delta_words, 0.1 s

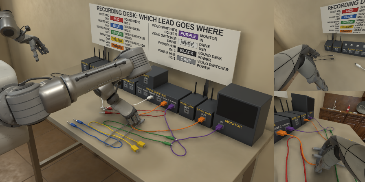R -10 746 1141, 31 90 30, 69 0 -72, 6, tips 17 35 122, 19 66 124, 7 47 80, -11 43 72. L -525 516 1451, 42 91 -2, -6 0 -100, 104, tips 9 10 133, 25 -112 135, 6 -113 135, -11 -113 131. Base. Camera 1609, 0 45 89, 100 0 0

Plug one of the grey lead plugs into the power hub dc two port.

R down 3 tipaway 0 open 1t500500501i500500500m500500500r500499499 L right 1 away 1 tipaway 0 B500500500
